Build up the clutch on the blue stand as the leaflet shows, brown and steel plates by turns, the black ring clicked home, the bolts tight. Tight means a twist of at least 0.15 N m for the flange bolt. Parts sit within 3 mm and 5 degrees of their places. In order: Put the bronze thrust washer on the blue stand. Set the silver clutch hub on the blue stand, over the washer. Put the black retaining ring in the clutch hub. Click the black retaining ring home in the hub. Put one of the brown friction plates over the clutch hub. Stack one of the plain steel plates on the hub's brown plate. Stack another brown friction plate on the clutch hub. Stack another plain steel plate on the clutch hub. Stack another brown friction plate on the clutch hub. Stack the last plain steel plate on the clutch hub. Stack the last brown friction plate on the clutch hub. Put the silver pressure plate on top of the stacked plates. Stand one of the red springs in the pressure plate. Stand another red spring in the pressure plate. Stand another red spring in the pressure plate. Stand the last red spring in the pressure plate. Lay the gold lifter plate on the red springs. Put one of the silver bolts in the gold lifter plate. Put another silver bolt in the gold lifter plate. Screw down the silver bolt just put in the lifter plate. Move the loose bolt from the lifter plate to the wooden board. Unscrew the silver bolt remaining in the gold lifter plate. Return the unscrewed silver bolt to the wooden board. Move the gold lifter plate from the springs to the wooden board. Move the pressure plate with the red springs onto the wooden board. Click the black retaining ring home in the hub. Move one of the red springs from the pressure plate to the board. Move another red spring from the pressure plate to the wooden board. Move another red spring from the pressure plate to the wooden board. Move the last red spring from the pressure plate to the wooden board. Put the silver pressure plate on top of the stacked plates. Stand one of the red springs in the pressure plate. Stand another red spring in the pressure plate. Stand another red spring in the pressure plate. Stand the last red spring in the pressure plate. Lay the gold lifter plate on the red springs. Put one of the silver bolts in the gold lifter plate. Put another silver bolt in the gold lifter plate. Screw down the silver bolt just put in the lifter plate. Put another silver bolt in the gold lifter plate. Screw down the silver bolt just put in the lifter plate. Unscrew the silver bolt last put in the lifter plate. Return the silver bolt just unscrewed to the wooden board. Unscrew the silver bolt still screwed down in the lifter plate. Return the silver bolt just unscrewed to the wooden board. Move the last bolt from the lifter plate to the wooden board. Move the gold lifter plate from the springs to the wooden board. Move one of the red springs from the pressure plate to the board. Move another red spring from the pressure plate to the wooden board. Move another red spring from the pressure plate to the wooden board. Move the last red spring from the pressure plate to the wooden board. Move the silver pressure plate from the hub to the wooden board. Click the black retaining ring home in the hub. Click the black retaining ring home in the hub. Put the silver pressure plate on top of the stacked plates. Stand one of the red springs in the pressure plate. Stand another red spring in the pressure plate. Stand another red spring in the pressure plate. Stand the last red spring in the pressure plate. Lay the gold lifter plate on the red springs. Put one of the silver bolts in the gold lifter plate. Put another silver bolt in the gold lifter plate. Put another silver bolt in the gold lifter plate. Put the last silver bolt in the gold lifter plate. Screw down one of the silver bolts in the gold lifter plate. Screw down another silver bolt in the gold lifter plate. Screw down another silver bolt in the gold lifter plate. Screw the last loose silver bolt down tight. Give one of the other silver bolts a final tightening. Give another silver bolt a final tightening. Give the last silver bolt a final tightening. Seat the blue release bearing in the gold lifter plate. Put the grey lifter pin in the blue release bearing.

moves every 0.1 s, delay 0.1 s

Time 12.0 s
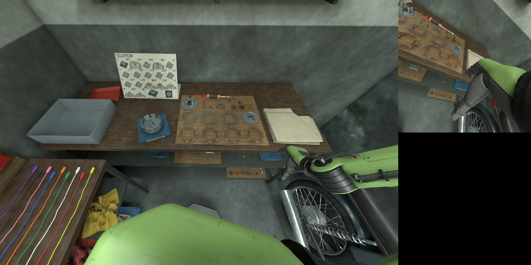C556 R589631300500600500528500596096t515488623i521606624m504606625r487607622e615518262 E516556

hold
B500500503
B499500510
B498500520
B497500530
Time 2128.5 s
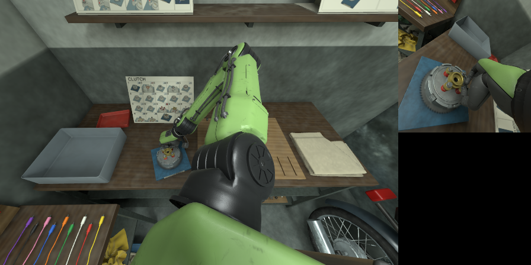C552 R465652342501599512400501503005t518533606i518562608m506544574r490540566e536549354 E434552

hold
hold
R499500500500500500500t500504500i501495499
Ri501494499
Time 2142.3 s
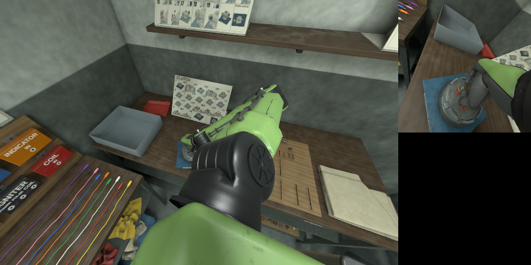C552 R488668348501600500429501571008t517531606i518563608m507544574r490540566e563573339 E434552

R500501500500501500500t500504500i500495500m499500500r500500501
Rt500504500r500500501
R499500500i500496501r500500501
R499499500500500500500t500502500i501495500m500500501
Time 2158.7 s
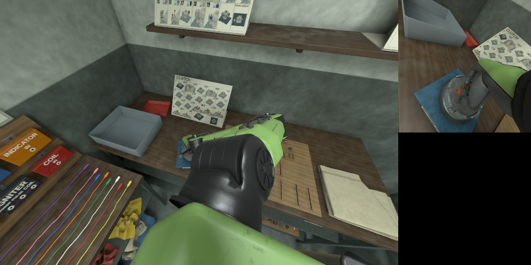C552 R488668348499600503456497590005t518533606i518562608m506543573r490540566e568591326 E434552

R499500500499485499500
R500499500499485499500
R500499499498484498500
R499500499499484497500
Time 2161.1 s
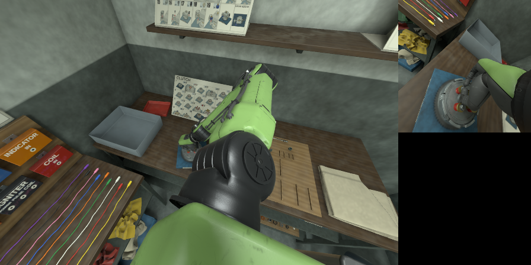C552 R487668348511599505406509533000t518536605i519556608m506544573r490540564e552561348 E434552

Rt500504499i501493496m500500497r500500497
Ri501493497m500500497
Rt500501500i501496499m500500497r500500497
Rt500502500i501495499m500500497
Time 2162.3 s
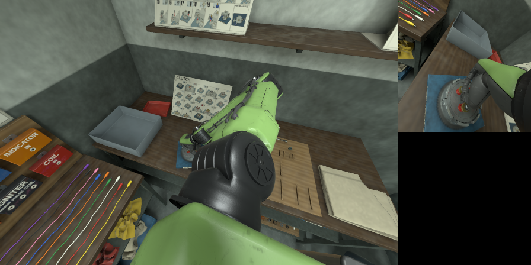C552 R487667348505600501418504557000t518540605i519551607m506544572r490540565e558567344 E434552

R503502501501516504500t500500501m500500497r500501498
R502502501501516503500i500499500r500501498
R502502501502517502500
R502502501502517501500
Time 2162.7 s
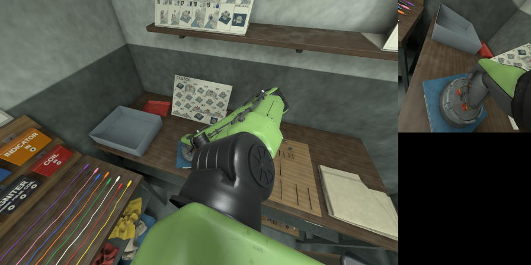C552 R487667348499600500434499575000t518540605i519551607m506544569r490541561e564576337 E434552

R502502501501517501500
R501502501501517500500
R501502500501516499500
R501502500500516499500i501500500
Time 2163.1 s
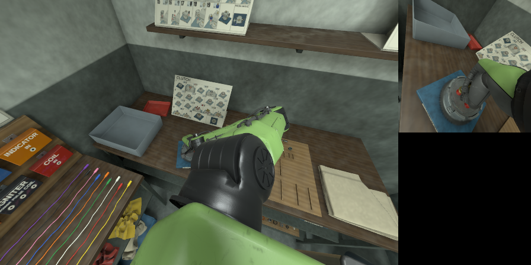C552 R488667348498600503455497589000t518540605i519551607m506544568r490541561e568589328 E434552

R501502501499516499500
R501502502500510500500t500497500i500503500m500500501r500500501
R500501502500504500500t500494500i499508501m500500504r500499503
Rt500492501i499511502m500500506r500499505
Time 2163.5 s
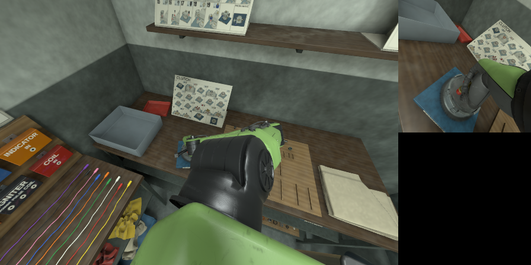C552 R488668348499600503473497596000t518539605i520552607m506544568r490541561e567598321 E434552

R500501501i499510502
Ri498507501
Ri499501500
hold
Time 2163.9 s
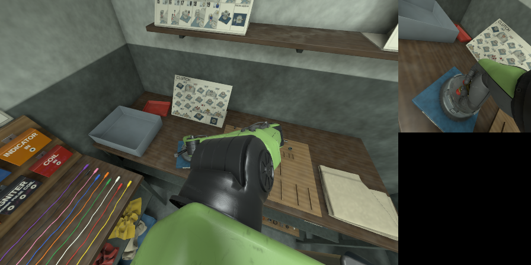C552 R488668348500600503474497597007t518532606i519563608m506544574r490540566e567599321 E434552

hold
R500500500500493500500
R499500500500486501500t500501500
R500500500500483501500
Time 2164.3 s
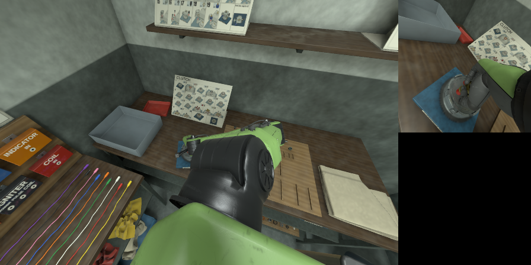C552 R488668348499600503467497594007t518531606i518563608m506544574r490540566e567597322 E434552

R500500500500483500500
R500500500499484500500
R499500499499484500500
R499500499499483499500
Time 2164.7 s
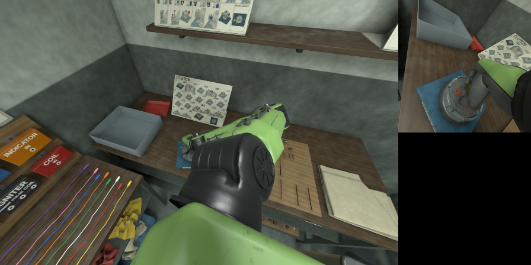C552 R488668348498600502445498584006t518532606i518562608m506544574r490540566e567585330 E434552

R500500500499483498500
R500500500499484497500
R500500500499484497500
R500499500499484496500
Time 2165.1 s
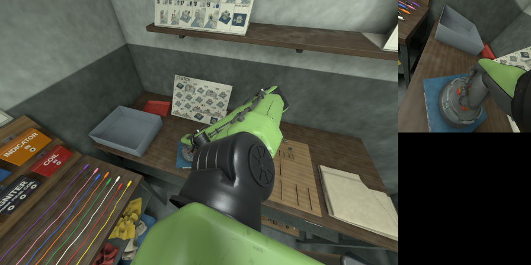C552 R487668348502600500426501567006t518532606i518562608m506544574r490540566e563574338 E434552

R499499499500484496500
R499500499501484496500
R500500500501484496500
R500499500501483496500
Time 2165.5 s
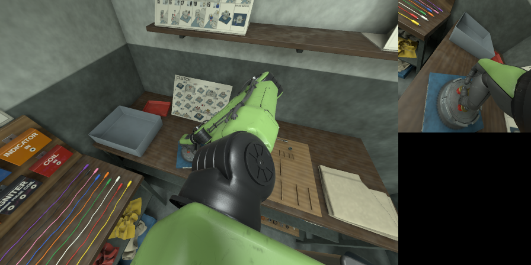C552 R488668348508600502412506548006t518532606i518562608m506544574r490540566e557566344 E434552

R499499500502484496500
R499499500501491497500
R500500499500497499500
hold
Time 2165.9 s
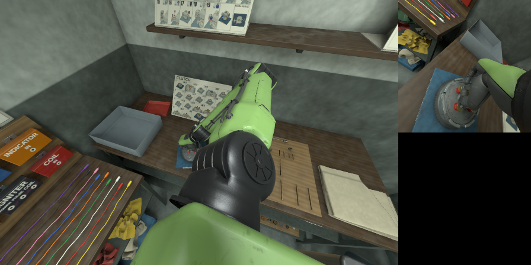C552 R487668348512599505405510531006t518532606i518562608m506544574r490540566e551561348 E434552

Rt500503500i500496500
Rt500504500i500495500
hold
Ri501495500
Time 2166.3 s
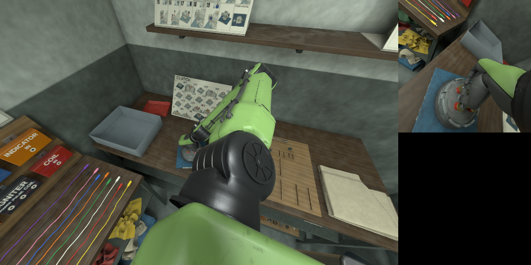C552 R487668348512599505405509531001t518535606i518559608m506544574r490540566e551561348 E434552

Rt500502500i501495500
Rt500497500i501495500
Rt500499499i500498498
R500500500t500503497i500496496m500500498r500500498
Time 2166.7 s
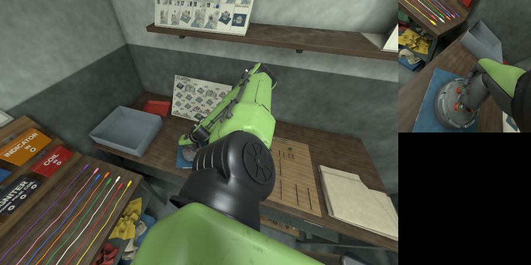C552 R487668348512599505405509531000t518535607i519555609m506544574r490540566e551561348 E434552

Rt501507497i501493495m500500497r500500497
Rt501507497m500500497
Rt501508497i502492496m500500497r500500497
Rm500500497r500500497
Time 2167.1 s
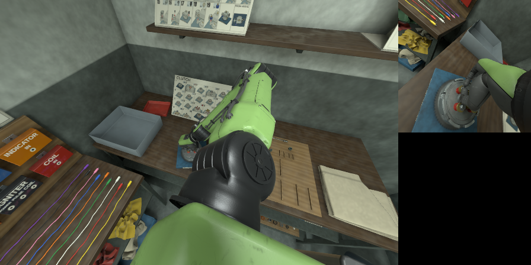C552 R487668348512599505405509531000t518535606i519556608m506544571r490540563e551561348 E434552

R500500500500501500500m500500497
R501500500499507502500t500507496m500500497r500500497
R501500499498514504500
R501500499498517504500m500500497r500501497
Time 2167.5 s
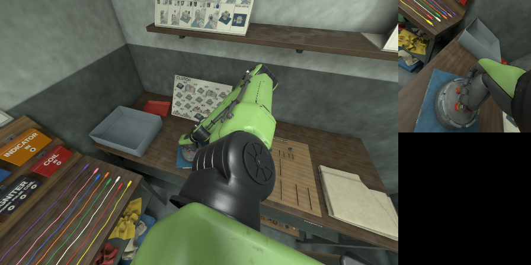C552 R487668348510599504408508538000t518535606i520556608m506544568r490540559e552561347 E434552

R501500500499517505500
R501500500500517505500m500500497r500501498
R502500499500518504500
R501500499500518504500
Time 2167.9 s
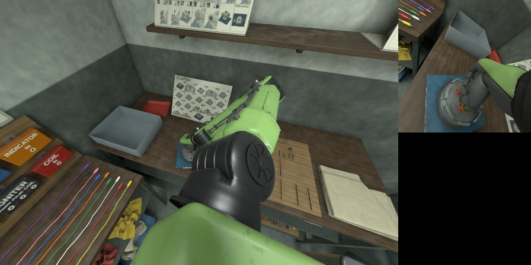C552 R487668348504600500420503560000t518535606i520555608m506544564r490541557e559568343 E434552

R500501499501517504500t501507496m500501498r500502499
R501501499501517503500
R501500499501517502500
R500500499502517501500
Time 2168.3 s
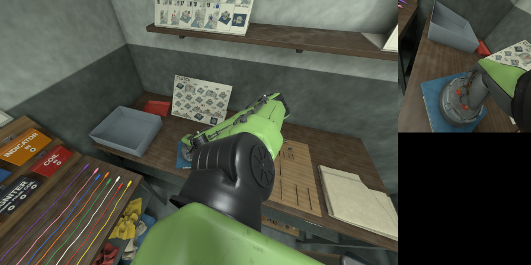C552 R488668348499600501438499579000t518535606i520556608m506545562r490543556e565578335 E434552

R500500500502518500500
R500500500501518500500
R500500499500517500500
R500500500500517500500
